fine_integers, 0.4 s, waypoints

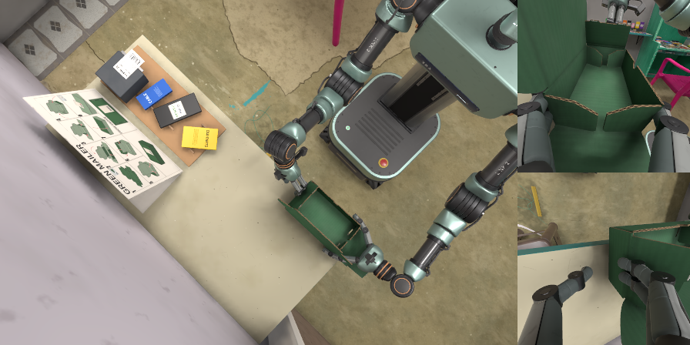R 615 -102 920, 11 40 -91, -8 92 39, 37, tips 0 -25 146, 12 28 148, -12 30 148. L 610 128 893, 5 -96 -28, -100 -6 4, 126, tips 0 72 146, 12 -74 146, -12 -73 146. Base. Camera 793 -78 2337, -9 -9 -99, -72 70 0
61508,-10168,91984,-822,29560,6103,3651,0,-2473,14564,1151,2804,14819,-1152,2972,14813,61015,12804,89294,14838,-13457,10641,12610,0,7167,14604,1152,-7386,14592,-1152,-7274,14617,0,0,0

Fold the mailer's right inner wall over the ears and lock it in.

61520,-9535,91998,-1038,29426,6859,4444,0,-2464,14568,1152,4204,14819,-1151,3180,14769,61063,12938,89373,14741,-13414,10553,11050,0,5799,15069,1152,-6101,15078,-1151,-5993,15030,-6,-10,-4
